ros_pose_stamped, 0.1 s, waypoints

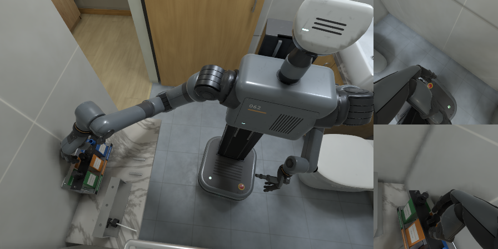R 387 -654 997, 8 -7 -99, 74 -67 11, 34, tips 11 21 123, 26 71 124, 6 73 125, -13 42 58. L 195 139 662, 11 -76 -64, -26 -64 72, 96, tips 17 13 122, 29 -106 123, 6 -107 125, -18 -107 121. Base. Camera 510 -174 1700, -46 -15 -87, -28 96 -2
right_pose: {position: {x: 0.3870, y: -0.6538, z: 0.9968}, orientation: {x: 0.913, y: 0.404, z: 0.023, w: 0.048}}
right_gripper: {position: 0.0345}
right_thumb: {thumb_x: 0.0113, thumb_y: 0.0208, thumb_z: 0.1231}
right_index: {index_x: 0.0257, index_y: 0.0709, index_z: 0.1242}
right_middle: {middle_x: 0.0056, middle_y: 0.0727, middle_z: 0.1249}
right_ring: {ring_x: -0.0134, ring_y: 0.0417, ring_z: 0.0579}
left_pose: {position: {x: 0.1949, y: 0.1386, z: 0.6624}, orientation: {x: 0.899, y: -0.096, z: 0.104, w: 0.414}}
left_gripper: {position: 0.0960}
left_thumb: {thumb_x: 0.0169, thumb_y: 0.0126, thumb_z: 0.1220}
left_index: {index_x: 0.0291, index_y: -0.1060, index_z: 0.1235}
left_middle: {middle_x: 0.0056, middle_y: -0.1069, middle_z: 0.1246}
left_ring: {ring_x: -0.0180, ring_y: -0.1070, ring_z: 0.1210}
base: {forward: 0.0000, left: 0.0000, turn_left: 0.000}

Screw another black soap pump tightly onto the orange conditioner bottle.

right_pose: {position: {x: 0.3870, y: -0.6543, z: 1.0194}, orientation: {x: 0.907, y: 0.418, z: 0.023, w: 0.048}}
right_gripper: {position: 0.0398}
right_thumb: {thumb_x: 0.0153, thumb_y: 0.0174, thumb_z: 0.1231}
right_index: {index_x: 0.0264, index_y: 0.0735, index_z: 0.1242}
right_middle: {middle_x: 0.0056, middle_y: 0.0744, middle_z: 0.1249}
right_ring: {ring_x: -0.0134, ring_y: 0.0403, ring_z: 0.0640}
left_pose: {position: {x: 0.1946, y: 0.1380, z: 0.6630}, orientation: {x: 0.900, y: -0.098, z: 0.107, w: 0.411}}
base: {forward: -0.0001, left: 0.0000, turn_left: 0.001}
